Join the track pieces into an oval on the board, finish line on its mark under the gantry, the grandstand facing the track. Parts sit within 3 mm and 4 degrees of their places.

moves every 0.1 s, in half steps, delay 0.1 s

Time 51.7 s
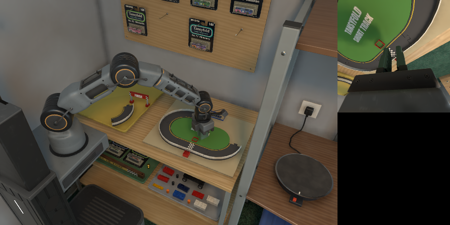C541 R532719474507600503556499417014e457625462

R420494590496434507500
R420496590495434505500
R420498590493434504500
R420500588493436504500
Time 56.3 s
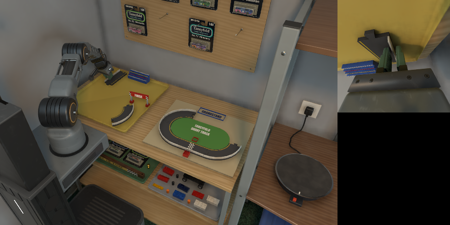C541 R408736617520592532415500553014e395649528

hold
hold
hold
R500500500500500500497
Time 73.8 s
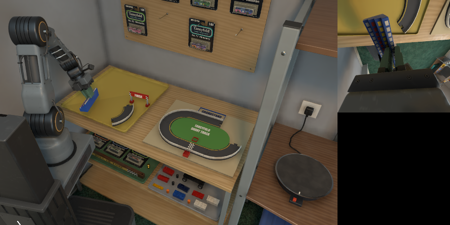C541 R397703521535593494592464486010e380596464

R500500500 B475498579
B474498582
B473497583
R500500500 B473497583
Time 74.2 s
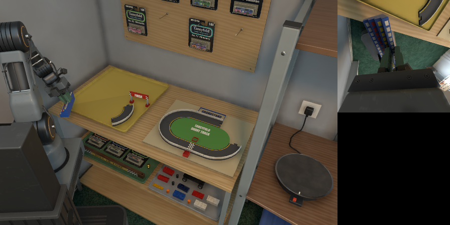C541 R372703511536593503593464509010e369596451

B473497582
B473497580
B474497579
B475498576
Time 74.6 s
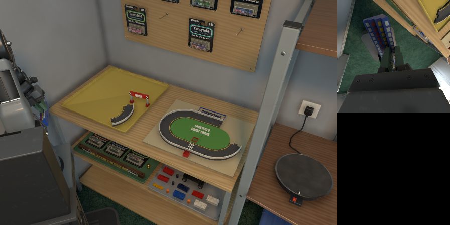C541 R350703494534593512588464532010e362596436

B476498572
B477498569
B478498567
B479498561
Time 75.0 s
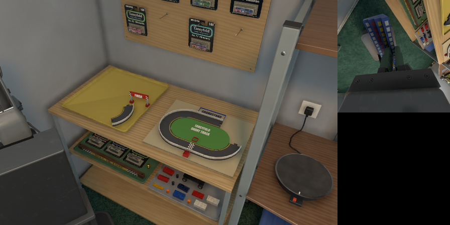C541 R334703475530593519578464551010e359596421

B481498556
B484498549
B486499543
R501500502 B488499537
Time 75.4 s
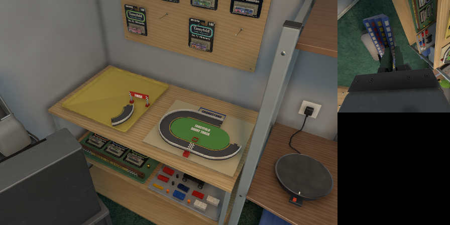C541 R326703458526593524569464563010e359596410

B490499532
B492499525
B495499517
R500500502500502500500 B497499509
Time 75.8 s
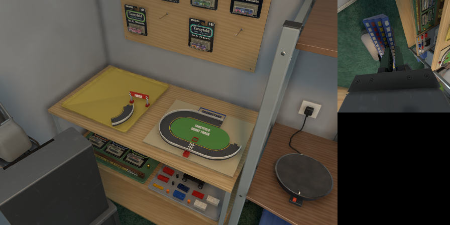C541 R323703449524593527563464569010e360596405

R500500502 B499499502
B497499493
B493499482
B489499470
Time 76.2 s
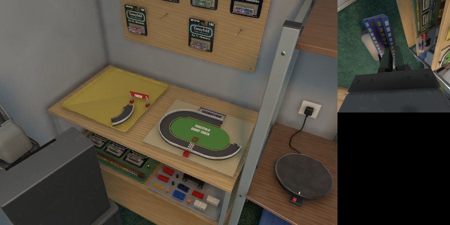C541 R323703449525593526564464568010e361596405

R502498500 B486500458
B483500448
R502500500 B480500440
B477501432
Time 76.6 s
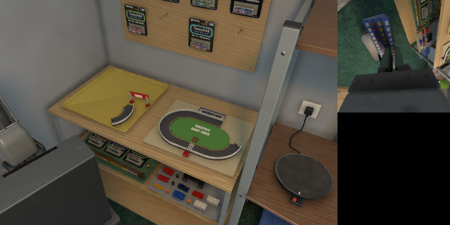C541 R339703453528593523572464559010e370596404

R502500500 B475501424
B473502418
B471502414
B470503412
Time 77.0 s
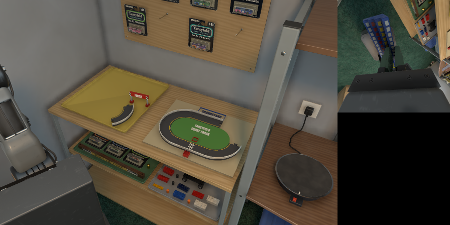C541 R361703455532593517582464544010e384596400

B470503412
B471503413
B472503417
B472503421
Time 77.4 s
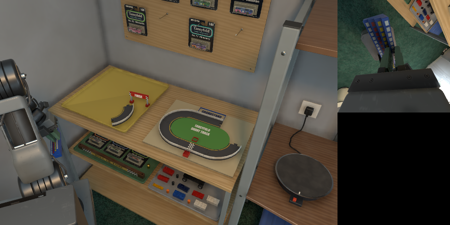C541 R389703451535593509591464522010e398596393

B473503427
B476503433
B479502441
B482502451
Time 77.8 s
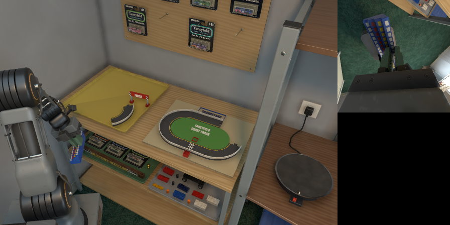C541 R412703443536593501593464503010e407596384

R498498500 B485502461
B489502471
R498500501 B492501481
B496501491
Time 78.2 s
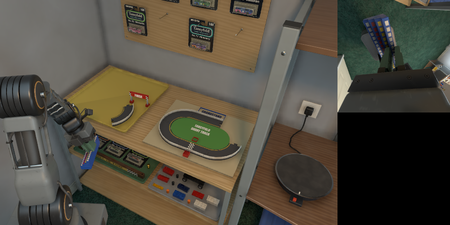C541 R423703436536593497593464492010e411596379

B503501495
B513501488
B526501474
B538500459
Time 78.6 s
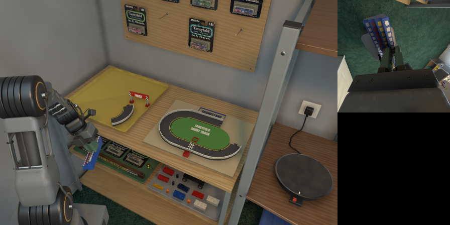C541 R427703440536593496593464488010e413596385

B548499447
B555498440
R502500500 B560497436
B561496435
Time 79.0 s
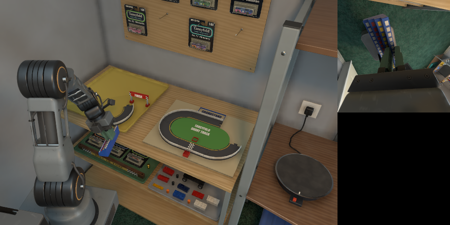C541 R444703457535593491590464476010e425596407

B561496436
B557497442
B550497450
B541498458
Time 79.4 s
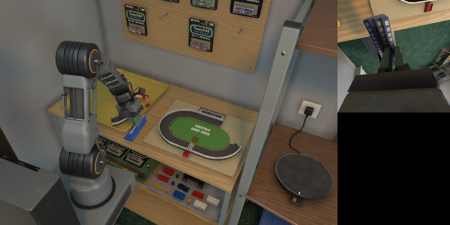C541 R470703476532593484584464460010e441596428

B530498470
B517499483
hold
R497498497
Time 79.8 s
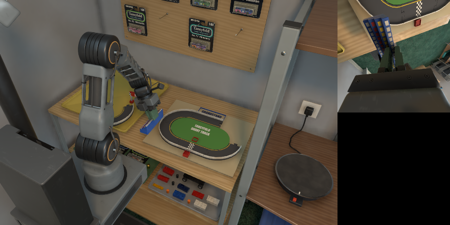C541 R483703481531593482581464453010e447596435

hold
hold
hold
hold
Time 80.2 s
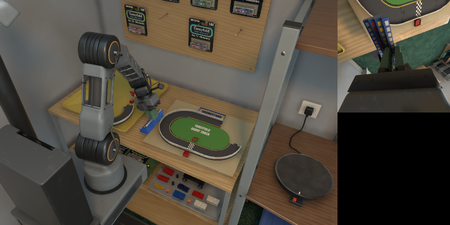C541 R482703481531593482581464453010e447596435

B503500500
B514500499
B528500498
B536500498
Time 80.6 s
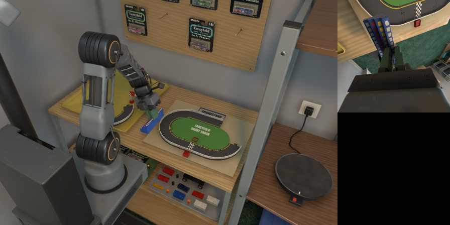C541 R484703484531593482581464453010e450596440

B533500499
B519500499
hold
hold
